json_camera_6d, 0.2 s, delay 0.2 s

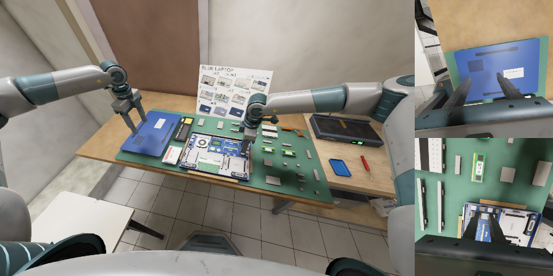R 183 50 699, 0 65 76, -22 74 -63, 28. L -339 -64 693, 0 66 76, 22 -74 64, 76. Base. Camera 602, 0 -65 -76
{"right": {"position": [0.183, 0.050, 0.699], "rotation": [0.976, 0.166, -0.142, -0.218, 0.743, -0.633], "gripper": 0.028}, "left": {"position": [-0.339, -0.064, 0.693], "rotation": [-0.976, -0.167, 0.143, 0.219, -0.737, 0.640], "gripper": 0.076}, "base": [0.000, 0.000, 0.000]}

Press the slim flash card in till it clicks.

{"right": {"position": [0.183, 0.054, 0.704], "rotation": [0.983, 0.144, -0.115, -0.184, 0.745, -0.641], "gripper": 0.028}, "left": {"position": [-0.339, -0.065, 0.696], "rotation": [-0.976, -0.167, 0.142, 0.219, -0.735, 0.642], "gripper": 0.076}, "base": [0.000, 0.000, 0.000]}
